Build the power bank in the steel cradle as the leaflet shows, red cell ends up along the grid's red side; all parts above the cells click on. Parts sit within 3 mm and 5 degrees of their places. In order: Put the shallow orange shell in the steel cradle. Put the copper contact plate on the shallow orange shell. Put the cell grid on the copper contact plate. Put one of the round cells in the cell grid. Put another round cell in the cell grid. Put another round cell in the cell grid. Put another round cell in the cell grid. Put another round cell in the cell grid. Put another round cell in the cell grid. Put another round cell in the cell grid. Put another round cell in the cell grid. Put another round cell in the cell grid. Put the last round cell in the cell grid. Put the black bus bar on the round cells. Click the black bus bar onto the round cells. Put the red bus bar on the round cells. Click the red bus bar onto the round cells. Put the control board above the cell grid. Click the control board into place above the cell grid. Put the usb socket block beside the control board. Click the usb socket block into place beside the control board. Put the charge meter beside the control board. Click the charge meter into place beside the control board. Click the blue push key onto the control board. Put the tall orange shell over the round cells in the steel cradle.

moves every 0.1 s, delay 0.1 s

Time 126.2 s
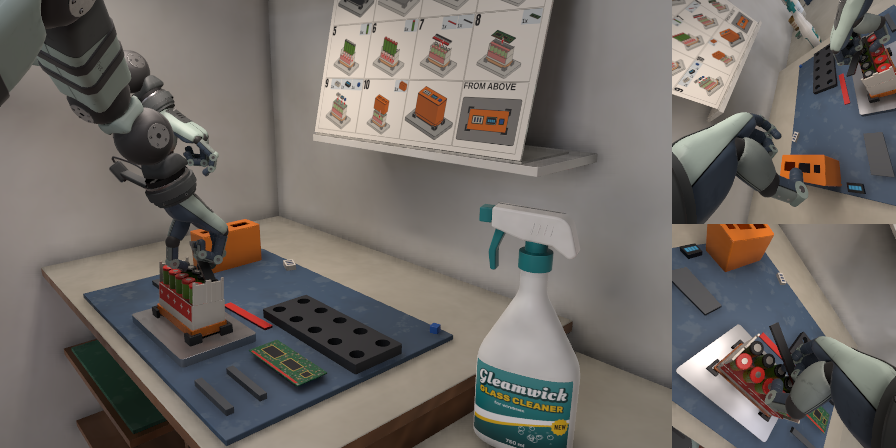C516 R447571438481597484577525559009t514523590i515554590m505537559r492535554e440481371 L435547493501600500401501517031t512491591i513430592m505463562r492466555e346482470

Ri499507502m500500504
R500501498500500500500i499506502m500500504
R500501499504500495500m500500504
R500501499509499490500
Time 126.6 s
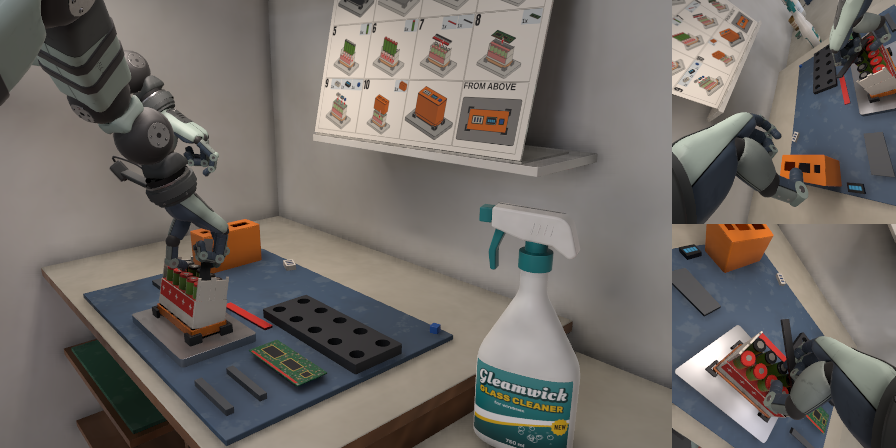C516 R447571438484598486578521559012t514523591i514558591m505537564r492534556e439480371 L435547493501600500401501517031t512491591i513430592m505463562r492466555e347482470

R500501500512498488500i499502502m500500501
R501499501511499489500t500502500m500500499
R500495500507499493500t500505500i501494500m500500498
R498493497t500504500i501490499m500500498
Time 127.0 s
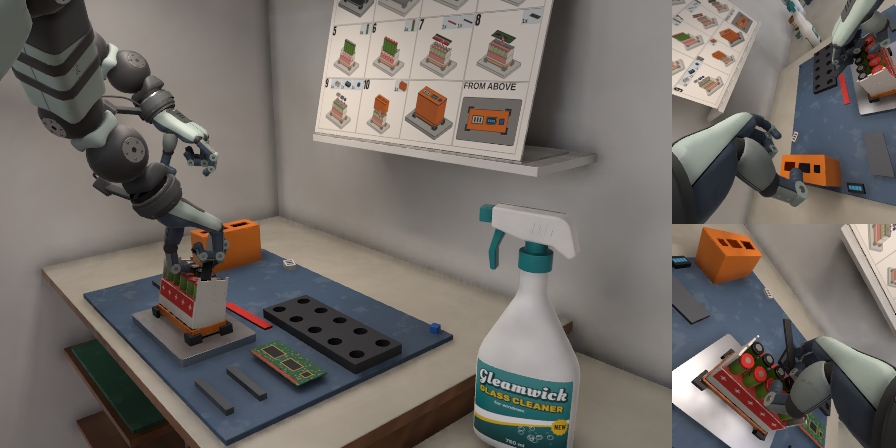C516 R448570439500600500578500562011t514524591i514560593m505537564r492534556e436478371 L435547493501600500401501517031t512491591i513430592m505463562r492466555e346482470

R498495496i501488499
R498498496i501494499
Ri501496500
Ri500498500
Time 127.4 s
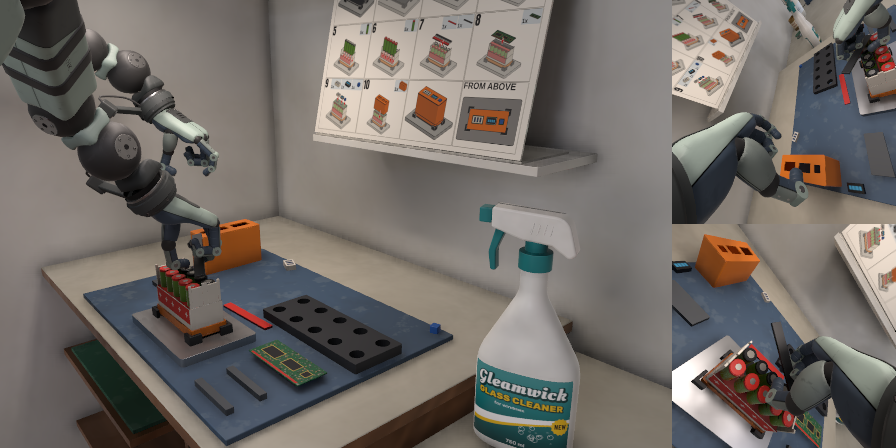C516 R447569438500600501578500563004t514527591i515550592m505537563r492534556e436477370 L435547493501600500401501517031t512491591i513430592m505463562r492466555e346482470

Rt500502500
Rt500503500
Rt500501499i500498499
Rt501503498i501496498m500500498r500500498
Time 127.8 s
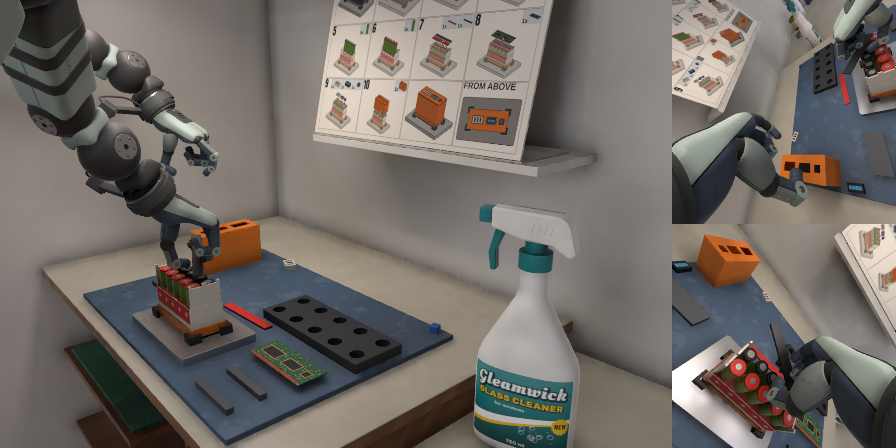C516 R447569439500600501578500563001t514529591i515548592m505537563r492534556e436477370 L435547493501600500401501517031t512491591i513430592m505463562r492466555e346482470

Rt501503498i501495497m500500497
Rr500500497
Rt500501501i500503501m500500501r500500501
Ri499504502
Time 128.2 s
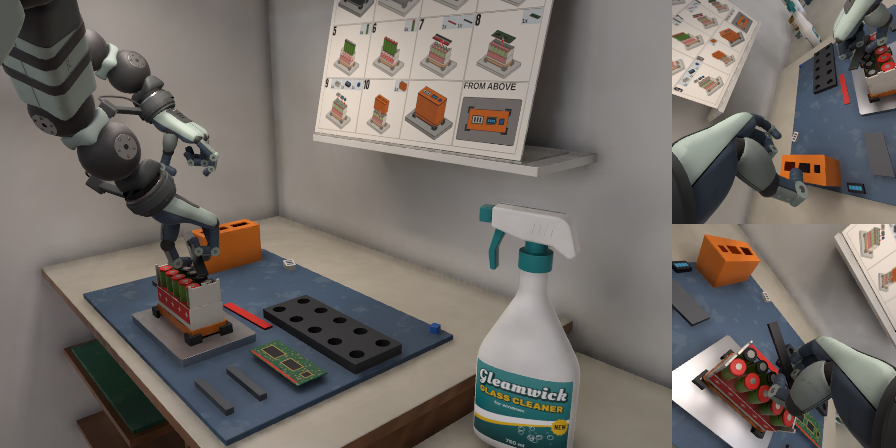C516 R447569438500600501578500563000t515532589i516544590m505537560r492534553e436477370 L435547493501600500401501517031t512491591i513430592m505463562r492466555e346482470

hold
hold
hold
hold
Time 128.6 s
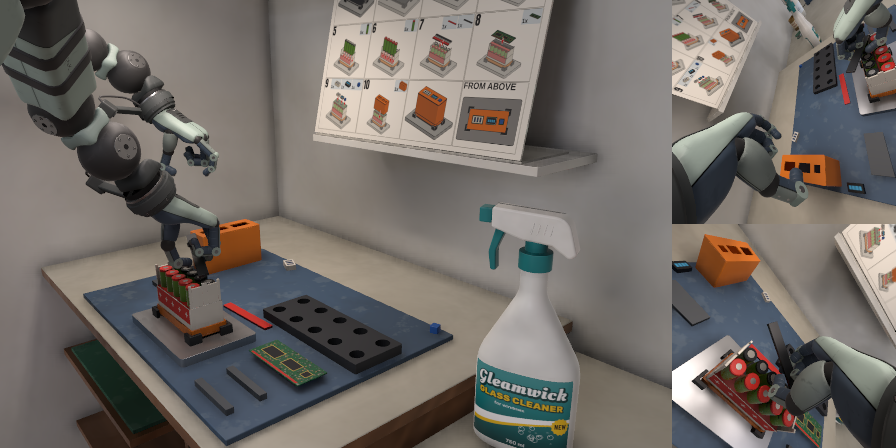C516 R447569438500600500578500563000t515531590i515548592m506537562r492534555e436477370 L435547493501600500401501517031t512491591i513430592m505463562r492466555e346482470

hold
hold
Le505497497
Le509491491
Le512487488
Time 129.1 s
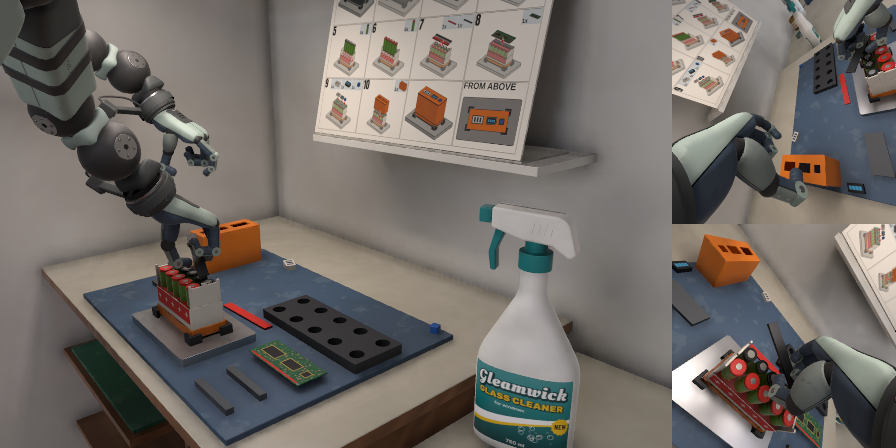C516 R447569439500600500578500563000t515531590i515548592m506537562r492534555e436477370 L435547493501600500401501517031t512491591i513430592m505463562r492466555e348480468

Le514488488
Le516490488
L499499499e517491488
Le518492488
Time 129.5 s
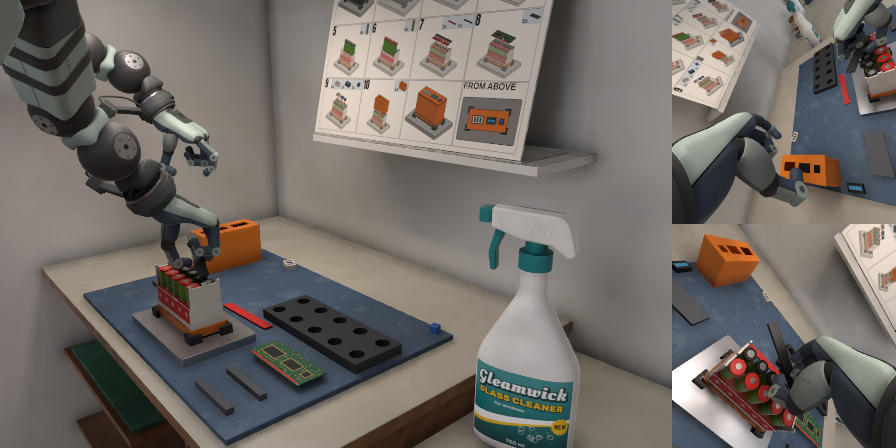C516 R447569438500600500578500563000t515531590i515548592m506537562r492534555e436477370 L435547493501600500401501517031t512491591i513430592m505463562r492466555e354474461

Le519494489
Le519496490
L500498499
hold
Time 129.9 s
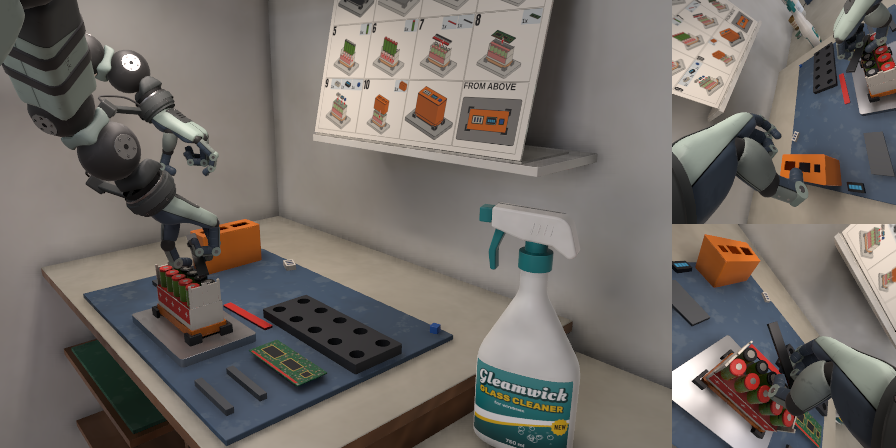C516 R447569438500600501578500563000t515531590i515548592m506537562r492534555e436477370 L435547493501600501402501517031t512491591i513430592m505463562r492466555e360472457

hold
L499500498
Lt501501502i500499503
R500499498 L500499498t501505508i499493509
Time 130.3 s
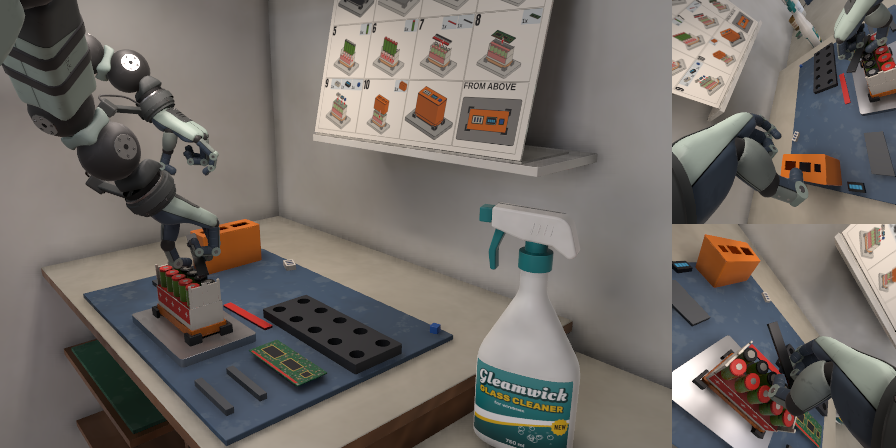C516 R447569439500600500578500563000t515531590i515548592m506537562r492534555e436477370 L435547493501600500402501517032t512491591i513430592m505463562r492466555e360472457

Lt502512512i500486512
Lt499517510i500485509
Lt501515505i501489503
Lt499509501
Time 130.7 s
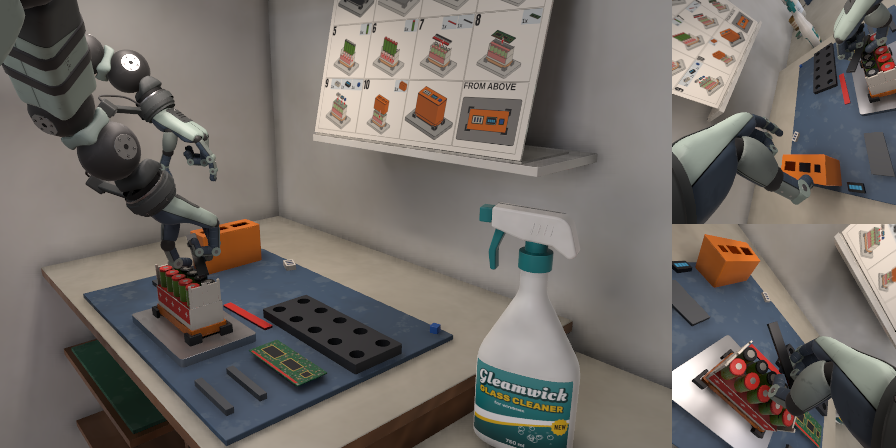C516 R447569438500600501578500563000t515531590i515548592m506537562r492534555e436477370 L435547493501600500402501517050t514502603i512416604m505463562r492466555e360472457

hold
hold
hold
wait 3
L501501491494496500500t500495501i500506502
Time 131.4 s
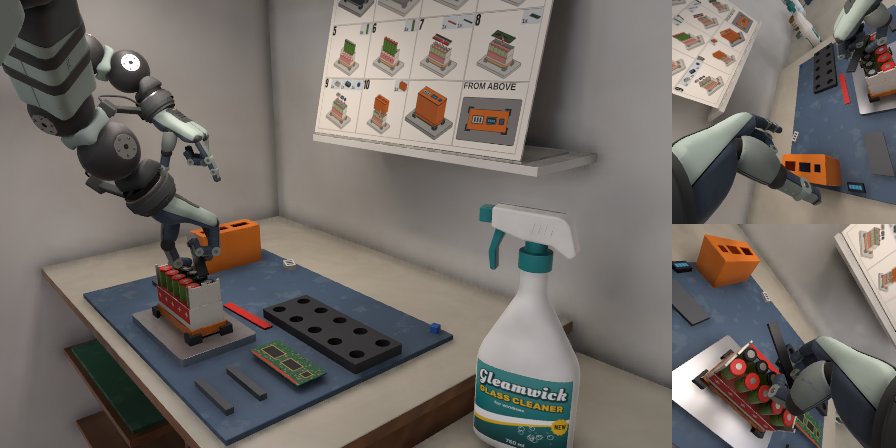C516 R447569438500600501578500563000t515531590i515548592m506537562r492534555e436477370 L435547493501600500402501517061t513510603i513411604m505463562r492466555e360472457

L503502484487493500500t500491501i500511502
L503503482485492500500t500488501i500514502
L504504481485492499500t500488500i500513500
L504504481485492498500t499489500i500511500
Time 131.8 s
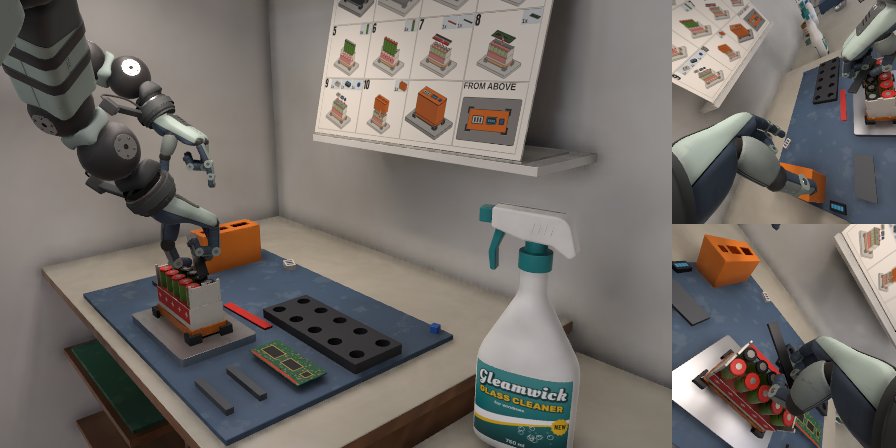C516 R447569438500600500578500563000t515531590i515548592m506537562r492534555e436477370 L436548485502598479400503505042t513499605i513425606m505463562r492466555e357474460

L503503481485492498500t499489500i500510500
L503503481485492497500t500489500i500510500
L503503481486492497500t500489500i500505500
L503504481486492497500i500505500
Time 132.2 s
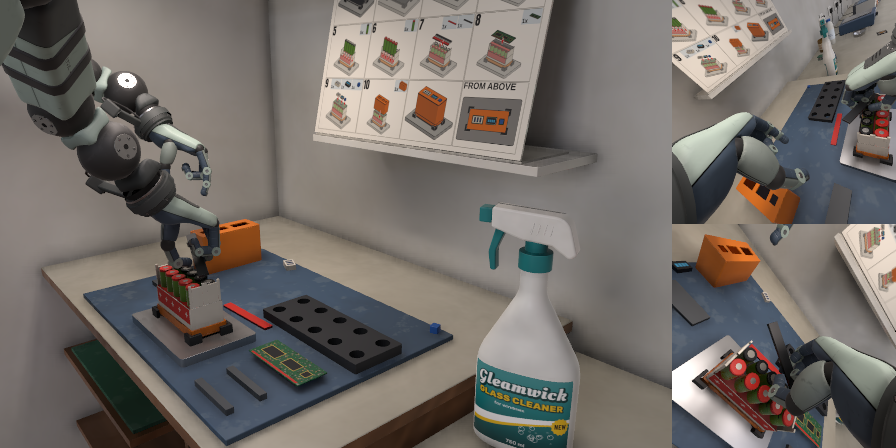C516 R447569438500600500578500563000t515531590i515548592m506537562r492534555e436477370 L438550477509590458400506492024t512486605i513437606m505463562r492466555e353477465

L503504481486492496500t500498500i500504500
L502504481486492495500i500501500
L502504481486492495500t500497499i500506499
L502504481486492495500t500499500i500501500
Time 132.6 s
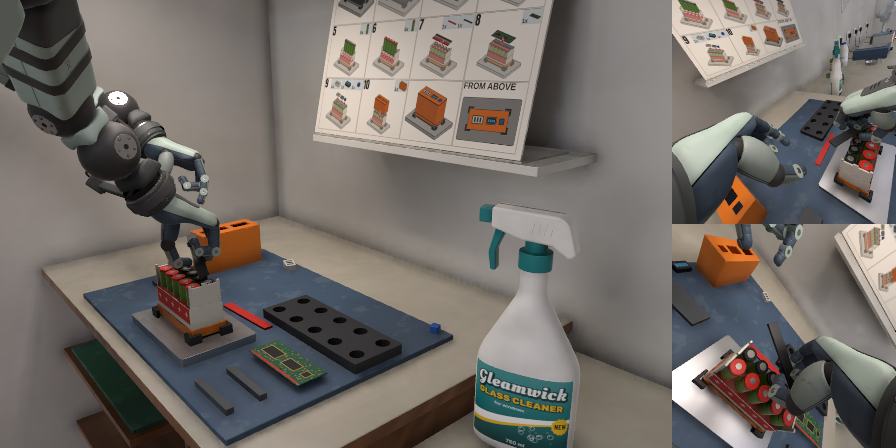C516 R447569438500600501578500563000t515531590i515548592m506537562r492534555e436477370 L439551470519580443402508480020t512483605i513439606m505463562r492466555e350480468

L503505481486492494500t500499500i500503500
L503505480486492494500t500499500i500499500
L502505481487493494500t500499500
L503506484493496496500
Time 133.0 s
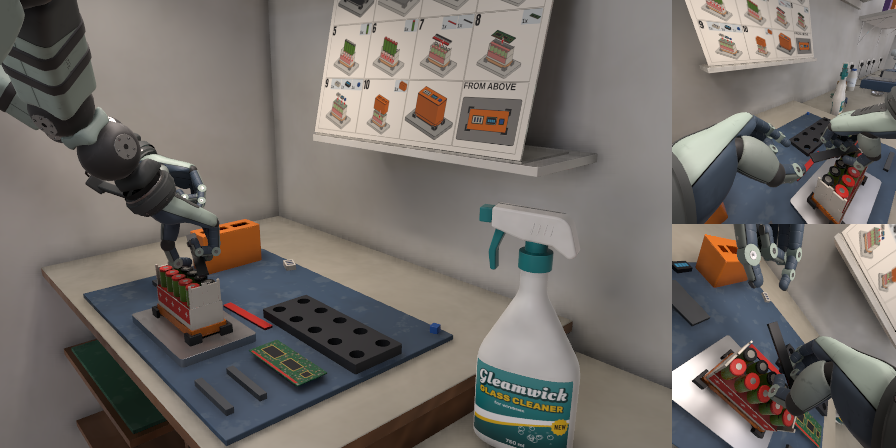C516 R447569438500600501578500563000t515531590i515548592m506537562r492534555e436477370 L440553460533562429407510465017t513481604i513441605m505463562r492466555e345487474

L505507487
L504506490500500500500
L503504492
L501502495
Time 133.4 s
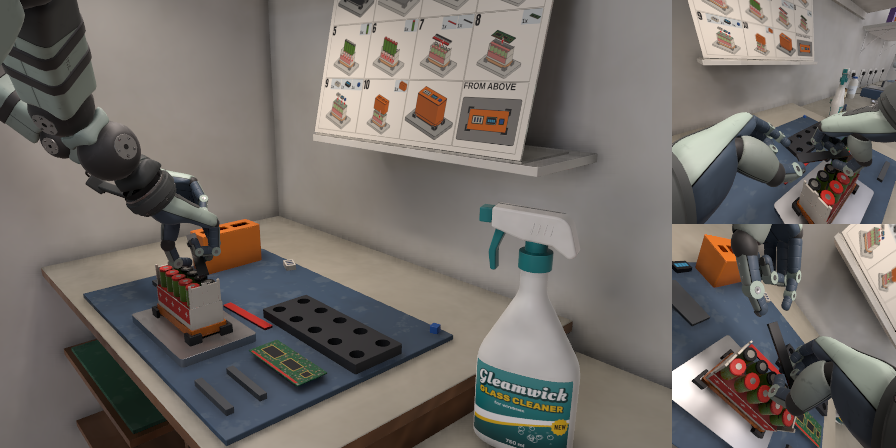C516 R447569438500600501578500563000t515531590i515548592m506537562r492534555e436477370 L442556456535560428407510463016t513481604i513441605m505463562r492466555e348489475

hold
hold
hold
L502503495501500499500
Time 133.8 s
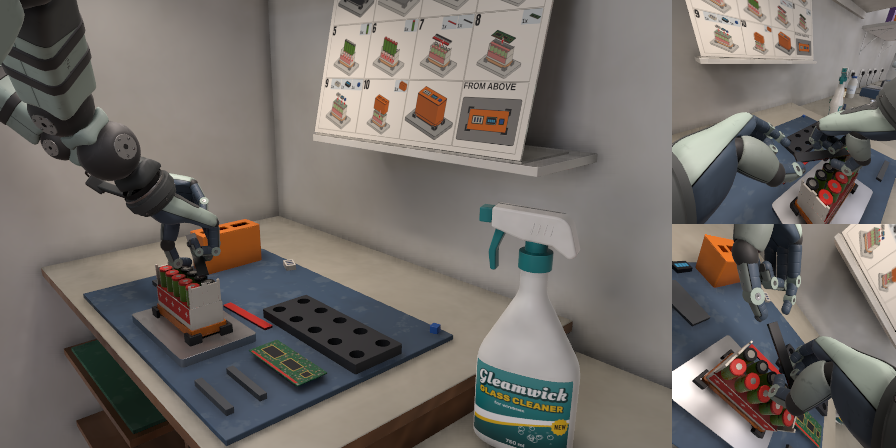C516 R447569438500600500578500563000t515531590i515548592m506537562r492534555e436477370 L442556456535560428407510464016t513481604i513441605m505463562r492466555e348489475

L504507491501500497500
L505508489501500496500
L504507490502500497500
L503506491502500498500
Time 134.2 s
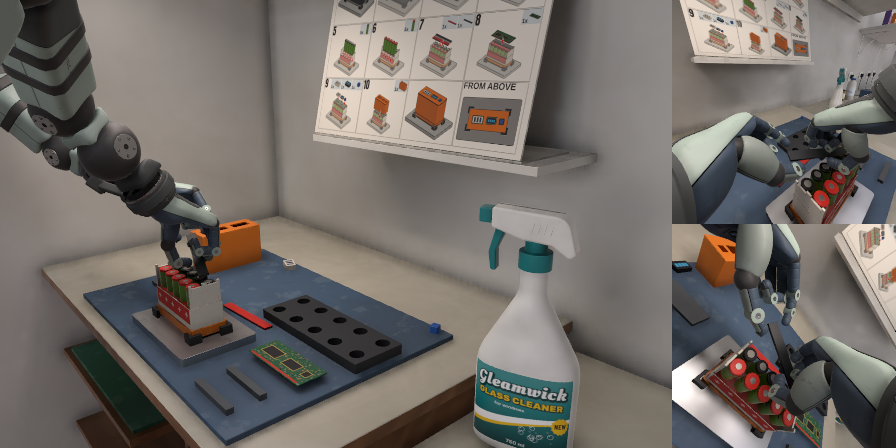C516 R447569439500600500578500563000t515531590i515548592m506537562r492534555e436477370 L444560452538560429408515464016t513481604i513441605m505463562r492466555e351491477

L502504493501500498500
L501501496
hold
hold
